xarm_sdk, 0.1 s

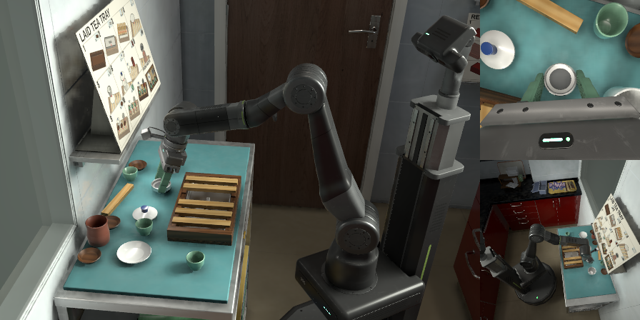R 503 -378 42, 34 -6 -94, -19 -98 -1, 56. Base. Camera 884 890 927, -39 -76 -52, -90 44 2
arm.set_servo_cartesian([502.9, -377.9, 41.5, -179.6, -20.3, -11.0])
arm.set_gripper_position(435)
base.move(0.0, 0.0, 0.0)

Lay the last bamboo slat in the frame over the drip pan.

arm.set_servo_cartesian([502.8, -378.0, 39.8, -179.7, -20.1, -11.0])
arm.set_gripper_position(559)
